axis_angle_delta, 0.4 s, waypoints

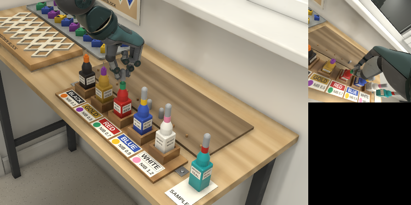R 575 29 144, -1 4 -100, 100 -2 -1, 2, tips 15 34 124, 16 57 126, 7 44 64. Camera 206 -633 606, 46 67 -58, 84 -53 6

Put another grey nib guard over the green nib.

position: -0.1 0.0 -0.6; rotation: 0.22 -0.93 -0.29 0.1; gripper: 0.0; thumb: 0.0 -0.1 0.0; index: 0.0 -0.1 0.0; middle: 0.0 0.0 0.0
